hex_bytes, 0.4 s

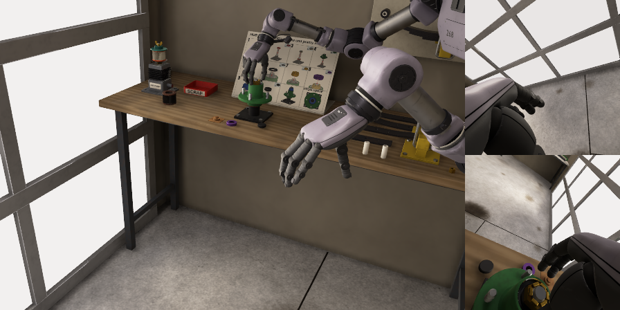R 111 490 1655, 0 100 0, -66 0 -75, 68, tips 15 6 125, 24 88 125, 5 88 125, -11 40 66, -27 38 60. L 171 390 725, 0 100 0, 99 0 11, 96, tips 15 12 123, 26 -105 124, 5 -106 125, -16 -106 122, -40 -102 103. Base. Camera 644, 2 44 90, 100 -4 0

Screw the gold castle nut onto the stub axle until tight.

8007FB8017FB80391170F8008637FD7F379380080079C800800800800800800800800800800800800800000800800800800800800800800800800800800800800800800800800
